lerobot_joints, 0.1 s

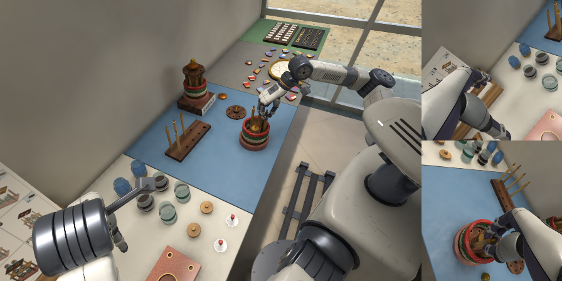R joints 94 65 -77 115 101 -71 -5, 482 -212 174, -2 -5 -100, 56 83 -6, 5, tips 15 36 125, 24 58 125, 6 54 125, -10 41 64, -21 39 58. L joints 8 94 37 105 95 -96 18, 411 471 329, 0 0 -100, -100 0 0, 96, tips 15 12 123, 21 -106 124, 4 -106 125, -13 -107 122, -28 -104 102. Torso joints 574. Base. Camera 122 426 792, 51 -44 -74, -68 -73 -3
{"right_j1.pos": 94.2, "right_j2.pos": 64.9, "right_j3.pos": -76.8, "right_j4.pos": 114.8, "right_j5.pos": 100.9, "right_j6.pos": -70.9, "right_j7.pos": -4.9, "right_grip.pos": 5, "right_thumb_x.pos": 15.2, "right_thumb_y.pos": 36.4, "right_thumb_z.pos": 124.9, "right_index_x.pos": 24.2, "right_index_y.pos": 57.9, "right_index_z.pos": 125.2, "right_middle_x.pos": 6.1, "right_middle_y.pos": 54.1, "right_middle_z.pos": 125.5, "right_ring_x.pos": -9.9, "right_ring_y.pos": 40.7, "right_ring_z.pos": 63.6, "right_little_x.pos": -21.3, "right_little_y.pos": 39.1, "right_little_z.pos": 57.6, "left_j1.pos": 7.7, "left_j2.pos": 93.7, "left_j3.pos": 36.6, "left_j4.pos": 105.4, "left_j5.pos": 95.0, "left_j6.pos": -96.1, "left_j7.pos": 17.7, "left_grip.pos": 100, "left_thumb_x.pos": 15.0, "left_thumb_y.pos": 12.0, "left_thumb_z.pos": 123.1, "left_index_x.pos": 21.1, "left_index_y.pos": -105.6, "left_index_z.pos": 124.2, "left_middle_x.pos": 4.0, "left_middle_y.pos": -106.2, "left_middle_z.pos": 125.3, "left_ring_x.pos": -12.6, "left_ring_y.pos": -106.9, "left_ring_z.pos": 121.5, "left_little_x.pos": -28.2, "left_little_y.pos": -104.4, "left_little_z.pos": 102.2, "t1.pos": 573.9, "forward.pos": 0.0, "left.pos": 0.0, "turn_left.pos": 0.0}

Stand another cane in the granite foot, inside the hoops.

{"right_j1.pos": 93.6, "right_j2.pos": 65.1, "right_j3.pos": -77.0, "right_j4.pos": 115.0, "right_j5.pos": 100.5, "right_j6.pos": -70.3, "right_j7.pos": -5.0, "right_grip.pos": 1, "right_thumb_x.pos": 15.5, "right_thumb_y.pos": 38.8, "right_thumb_z.pos": 124.3, "right_index_x.pos": 23.7, "right_index_y.pos": 56.0, "right_index_z.pos": 124.5, "right_middle_x.pos": 6.1, "right_middle_y.pos": 53.1, "right_middle_z.pos": 125.0, "right_ring_x.pos": -10.1, "right_ring_y.pos": 40.8, "right_ring_z.pos": 62.7, "right_little_x.pos": -20.8, "right_little_y.pos": 39.5, "right_little_z.pos": 57.2, "left_j1.pos": 7.7, "left_j2.pos": 93.7, "left_j3.pos": 36.6, "left_j4.pos": 105.5, "left_j5.pos": 95.0, "left_j6.pos": -96.1, "left_j7.pos": 17.7, "left_grip.pos": 100, "left_thumb_x.pos": 15.0, "left_thumb_y.pos": 12.0, "left_thumb_z.pos": 123.1, "left_index_x.pos": 21.1, "left_index_y.pos": -105.6, "left_index_z.pos": 124.2, "left_middle_x.pos": 4.0, "left_middle_y.pos": -106.2, "left_middle_z.pos": 125.3, "left_ring_x.pos": -12.6, "left_ring_y.pos": -106.9, "left_ring_z.pos": 121.5, "left_little_x.pos": -28.2, "left_little_y.pos": -104.4, "left_little_z.pos": 102.2, "t1.pos": 573.9, "forward.pos": 0.0, "left.pos": 0.1, "turn_left.pos": 0.0}
